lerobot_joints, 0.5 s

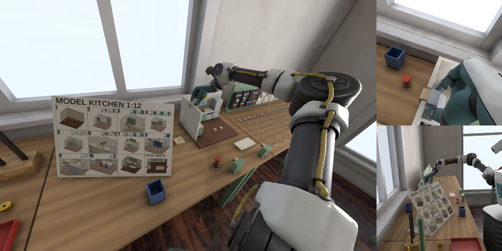R joints 0 115 83 134 -43 10, 528 -545 196, 11 39 -91, 96 -29 -1, 11, tips 15 30 124, 16 66 125, 7 45 63, -10 43 56, -22 42 51. Torso joints 199. Base. Head -45 30. Camera 145 -70 503, 51 -61 -61, -70 -71 13
{"j1.pos": 0.3, "j2.pos": 115.4, "j3.pos": 83.0, "j4.pos": 134.1, "j5.pos": -43.1, "j6.pos": 9.8, "grip.pos": 11, "thumb_x.pos": 15.3, "thumb_y.pos": 29.8, "thumb_z.pos": 124.4, "index_x.pos": 15.5, "index_y.pos": 66.2, "index_z.pos": 125.3, "middle_x.pos": 6.6, "middle_y.pos": 44.8, "middle_z.pos": 62.8, "ring_x.pos": -10.0, "ring_y.pos": 43.3, "ring_z.pos": 55.7, "little_x.pos": -21.7, "little_y.pos": 41.6, "little_z.pos": 51.2, "t1.pos": 198.9, "forward.pos": 0.0, "left.pos": 0.0, "turn_left.pos": 0.0, "pan.pos": -45.1, "tilt.pos": 30.0}

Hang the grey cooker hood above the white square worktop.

{"j1.pos": 0.3, "j2.pos": 115.4, "j3.pos": 83.0, "j4.pos": 134.1, "j5.pos": -43.1, "j6.pos": 9.8, "grip.pos": 24, "thumb_x.pos": 15.1, "thumb_y.pos": 20.3, "thumb_z.pos": 124.5, "index_x.pos": 15.3, "index_y.pos": 73.1, "index_z.pos": 125.3, "middle_x.pos": 6.6, "middle_y.pos": 43.3, "middle_z.pos": 68.8, "ring_x.pos": -10.0, "ring_y.pos": 41.3, "ring_z.pos": 59.7, "little_x.pos": -21.2, "little_y.pos": 40.1, "little_z.pos": 54.2, "t1.pos": 198.9, "forward.pos": 0.1, "left.pos": 0.0, "turn_left.pos": 0.0, "pan.pos": -45.0, "tilt.pos": 30.0}
